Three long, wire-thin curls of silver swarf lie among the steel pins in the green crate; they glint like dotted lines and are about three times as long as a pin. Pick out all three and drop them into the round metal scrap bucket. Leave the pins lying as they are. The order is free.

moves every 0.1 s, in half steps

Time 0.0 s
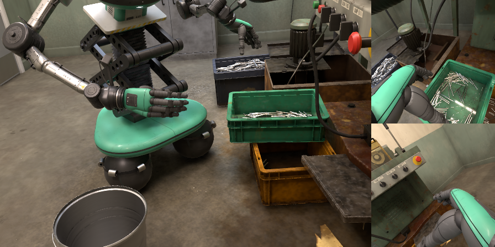C527 R483594482588524541545484412096t515488623i521606624m504606625r487607622l472604602e367557530 L555603604522594475431497427096t515512623i521394624m504394625r487393622l472396602e498567676

hold
R500508500e498498489 L506504499501504498500e440520473
R499526502502500501500e493500472 L504528501504502498500e351546422
R497542500e490506463 L492558507506498505500e366550423
R498538499e492510464 L488564509507496508500e439540462
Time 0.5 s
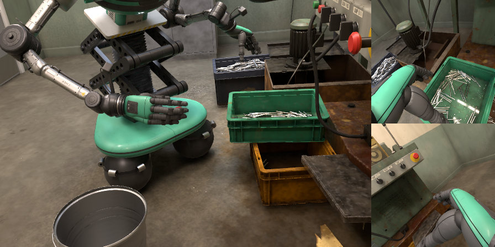C527 R482601482588524541545485412096t515488623i521606624m504606625r487607622l472604602e366558525 L554611604519596478431498428096t515512623i521394624m504394625r487393622l472396602e478574665

R501514498498500499500e494500468 L495546506505498504500e488526493
R503494500e497490478
R500490500498500499500e500490490 L499500502
Re502496497
R499504502
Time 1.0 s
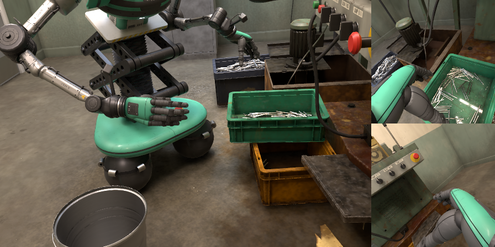C527 R483601482588524541545484412096t515488623i521606624m504606625r487607622l472604602e365557520 L554615605519596480431498427096t515512623i521394624m504394625r487393622l472396602e476577664

hold
hold
Li499500500m500513500r500505501
Li496500500m500539491r500528499l501515506
Li495500500m501556468r501559478l505546502
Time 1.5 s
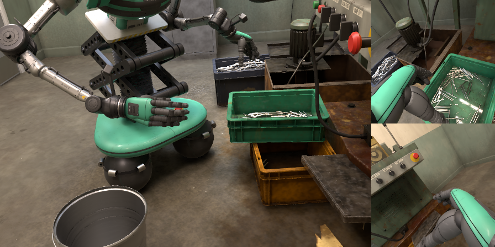C527 R483601482588524541545484412096t515488623i521606624m504606625r487607622l472604602e366557520 L554615605519596480431498427088t515512623i518395624m504424620r487414622l473406607e476577664

Li496500500m502544454r502557452l507562477
Lm502520462r503531449l505545454
Ll502516461
Lm500501494l500500480
hold
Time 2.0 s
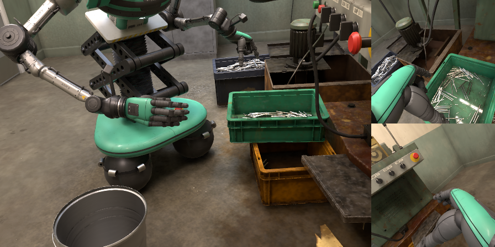C527 R483601482588524541545484412096t515488623i521606624m504606625r487607622l472604602e366557520 L554615605519596480431498427072t515512623i516395624m506456575r490460567l478461562e476577664

Lr500500499
Ri498500500m500487500r500495501 Ll501500498
Ri496500500m500461491r500472499l501485506
Ri495500500m501444468r501440477l505454502
Rm502456454r502443452l507438477
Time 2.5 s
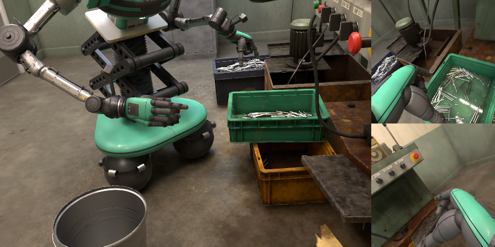C527 R483601482588524541545484412077t515488623i517605624m505554603r485556609l473568608e366557520 L554615605519596480431498427072t515512623i516395624m506456575r490460566l479461560e476577664

Ri498500500m502479462r506470449l506455454
Rm501495481r502493473l504484459
Rr500500493
Rm500500498r500500496l501500495
R502500504498498499500t500504501i500496501l501501498 L500504500t500496501i499509501
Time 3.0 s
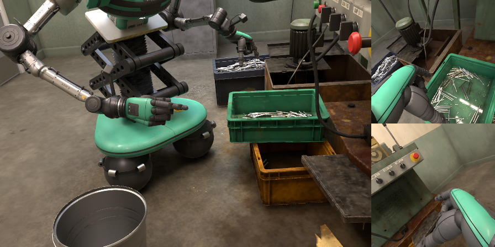C527 R483601482588524541545484412071t515488623i515605624m506543575r491540568l479538561e366557520 L554615605519596480431498427071t515512623i516395624m506456575r490460566l479461560e476577664

R506502515491494498500t500510502i500490502 L503514500502504501500t500490501i499515501e514502508
R513506527484490495500t500512501i500488501 L507528500505506504500t500489501i500515496e531502515
R519510539478488493500t500511499i500487495 L510538500506508505500t500489500i500513489e546502522
R523510547473484493500t500510495i500489491 L513544500505510506500t500490495i501512484e552500524
R525512551472482494500t499510489i500489484 L513550500508512506500t500488488i501510488e550502520
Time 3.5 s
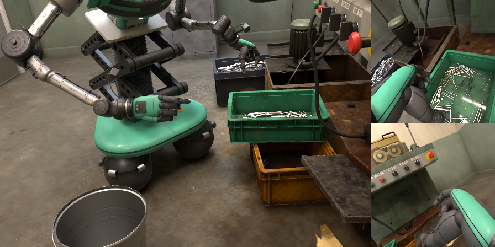C527 R487603491585527545553466422042t515506622i515584618m506544574r491540566l479539560e368561522 L556625605514598483427499432040t516494622i516421611m506456575r490460566l479461560e485578668

R525512551470482493500t501511484i501489487 L514552498508512506500t500488484i501510494e538504509
R523512552469482492500t501510487i501490492 L513554500508512506500t500490487i501510498
R525512553469482492500t501511493i501490498 L513552500508512506500t501489493i501511499
R523510552470482493500t501510498 L513550500508514506500t502490498i501505500e508510489
R523512552470482493500t501511499i501495500 L513552500508514506500t502489499i501505500e510510487
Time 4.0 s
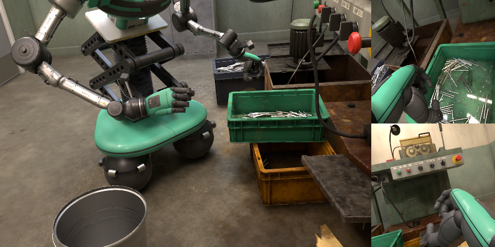C527 R493607506579535550560443444018t517523607i517569608m506543574r491540566l479539560e373567523 L559639605507599490419499441015t517476607i518434608m506457574r490460566l479461560e491580668

R523512552470482493500t500504500i500499500 L513552500508512506500i501504500e516508489
R525510553469480492500t500500499i501494498m500500498r499500498l500500499 L513552500508512506500t500494500i500504500e523508490
R524512555470480493500t499495500i500497500m500501500r499500500l500499500 L513554500508512506500t499502500i500503499m500500499r500500499e523508490
R523514552470482493500t500502500m500500501 L511554498506510505500i500501500m501500500r501500500e521510488
R523512552469482492500t500502499i500499500m500500501 L511552498506508505500t500498500
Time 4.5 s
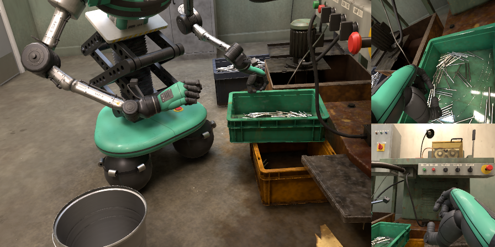C527 R500611520573544552563427474013t517526607i518565608m506544574r490540566l479539560e379572524 L563654605501600496414499450010t517472606i518438608m506457574r490460566l479461559e497582665

R525512553469482492500t501508497i501493497m500500498r500501498l500501498 L507552500505508504500
R525510553470482493500t501502500i500501500m500500501r500501500l500501500 L506552499503506502500r499500500
R523510552470482493500i500502501m500500501 L503554500502504501500t501496497i501506497m499500499r499500499l500500499
R523510552470482493500r500500501 L501554498502502501500t501500500i500501500m499500500r499500500l500500501
R524512555470482493500 L500552500t500500501i499499501l500500501
